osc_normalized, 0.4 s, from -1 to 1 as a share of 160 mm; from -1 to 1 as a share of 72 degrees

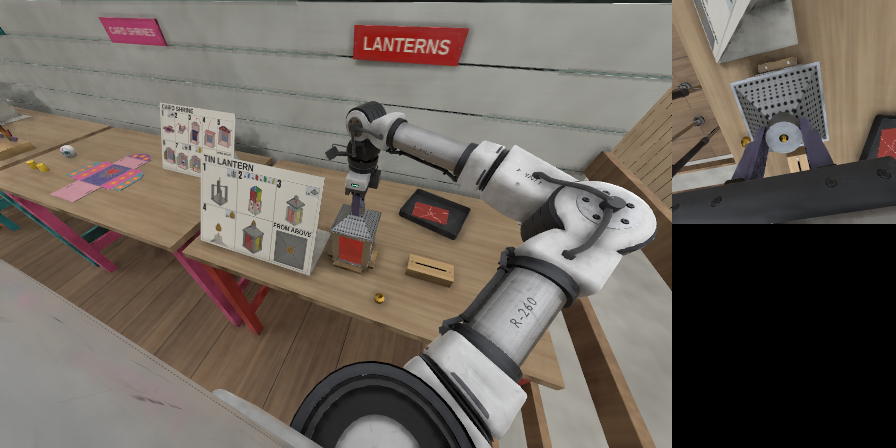R 694 163 1006, 1 0 -100, 100 8 1, 37. Base. Camera 244 33 1406, 64 28 -71, 40 -92 0

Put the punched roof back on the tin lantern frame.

[0.002, 0.000, -0.018, 0.000, 0.000, 0.000, -0.02, 0.000, 0.000, 0.000]
